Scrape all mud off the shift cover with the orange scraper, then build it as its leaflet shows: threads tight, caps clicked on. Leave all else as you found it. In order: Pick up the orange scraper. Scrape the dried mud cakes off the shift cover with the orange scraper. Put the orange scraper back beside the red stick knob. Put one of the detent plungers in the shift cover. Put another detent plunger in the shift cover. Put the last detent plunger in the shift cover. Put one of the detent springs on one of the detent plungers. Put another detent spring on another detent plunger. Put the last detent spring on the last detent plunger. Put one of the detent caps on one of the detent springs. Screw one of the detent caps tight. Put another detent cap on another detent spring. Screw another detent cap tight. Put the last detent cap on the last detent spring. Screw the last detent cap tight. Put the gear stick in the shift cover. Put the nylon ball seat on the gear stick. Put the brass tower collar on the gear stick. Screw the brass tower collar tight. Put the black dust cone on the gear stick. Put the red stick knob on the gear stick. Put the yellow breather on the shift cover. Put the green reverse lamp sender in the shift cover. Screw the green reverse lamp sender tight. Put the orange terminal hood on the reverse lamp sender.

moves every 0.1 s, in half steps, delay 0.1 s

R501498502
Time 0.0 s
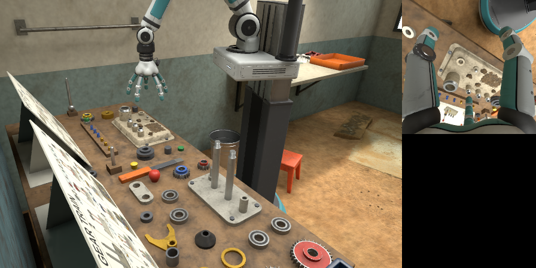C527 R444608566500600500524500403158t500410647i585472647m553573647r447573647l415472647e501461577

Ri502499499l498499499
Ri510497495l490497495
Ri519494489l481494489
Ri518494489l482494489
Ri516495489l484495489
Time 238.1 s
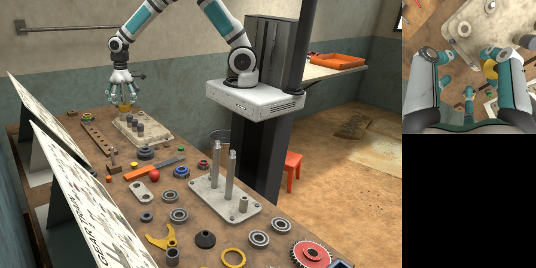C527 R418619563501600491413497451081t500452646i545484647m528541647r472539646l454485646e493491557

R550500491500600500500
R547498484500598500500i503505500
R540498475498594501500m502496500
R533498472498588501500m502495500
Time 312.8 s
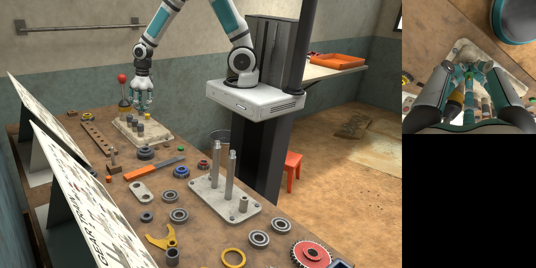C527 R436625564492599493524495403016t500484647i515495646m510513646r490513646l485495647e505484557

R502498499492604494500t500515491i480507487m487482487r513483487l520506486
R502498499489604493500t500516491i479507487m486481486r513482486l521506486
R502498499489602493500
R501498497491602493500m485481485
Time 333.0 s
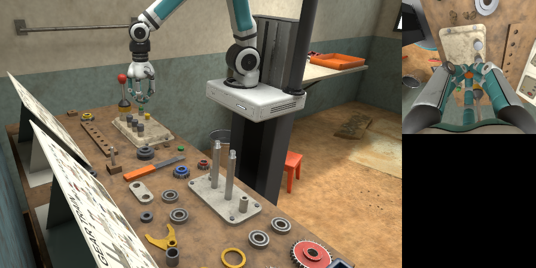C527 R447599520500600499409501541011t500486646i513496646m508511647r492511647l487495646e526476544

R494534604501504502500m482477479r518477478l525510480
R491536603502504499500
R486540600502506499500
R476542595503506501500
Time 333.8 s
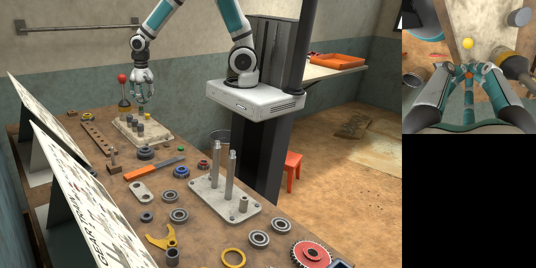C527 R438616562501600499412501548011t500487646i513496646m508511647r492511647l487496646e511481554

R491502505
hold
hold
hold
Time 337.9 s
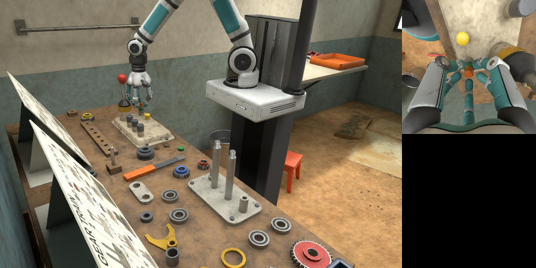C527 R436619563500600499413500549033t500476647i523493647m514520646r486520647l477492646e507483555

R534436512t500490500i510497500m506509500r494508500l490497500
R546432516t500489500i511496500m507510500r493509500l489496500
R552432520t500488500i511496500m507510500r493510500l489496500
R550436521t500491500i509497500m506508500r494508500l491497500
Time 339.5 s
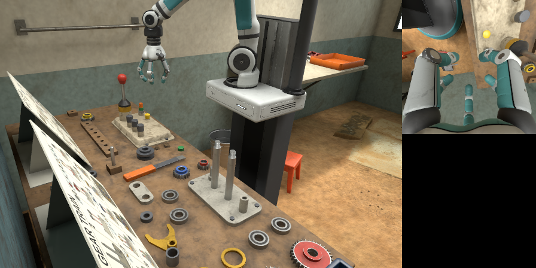C527 R452592569500600500413500549070t500457647i541487647m525535646r475535647l459487646e536474552

hold
hold
hold
hold
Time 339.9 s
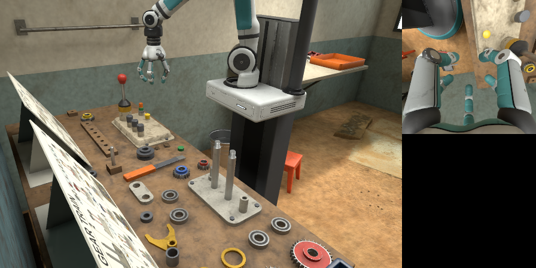C527 R452592569500600500413500549070t500457647i541487647m525535646r475535647l459487646e536474552

done
